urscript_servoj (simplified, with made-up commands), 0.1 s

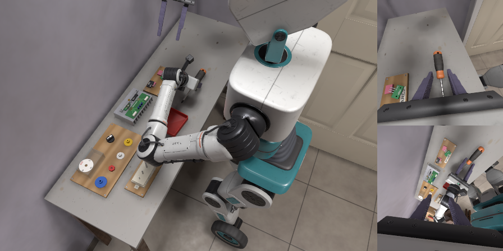R joints 89 38 -61 94 111 -91 125, 460 -69 1101, -4 55 -84, -91 -37 -20, 56. L joints 52 16 -75 97 -114 60 -19, 389 -133 806, -1 -62 -79, -100 1 0, 46. Torso joints 347. Base. Camera -46 654 1887, 27 -46 -85, -87 -50 -1
right: servoj([1.5486, 0.6602, -1.0680, 1.6352, 1.9358, -1.5856, 2.1877])
right: rq_move(143)
left: servoj([0.9009, 0.2825, -1.3031, 1.6917, -1.9912, 1.0504, -0.3382])
left: rq_move(163)
set_torso([0.347])
set_base([0.000, 0.000, 0.0000])

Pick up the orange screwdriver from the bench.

left: servoj([0.8961, 0.2805, -1.3071, 1.6878, -2.0002, 1.0436, -0.3379])
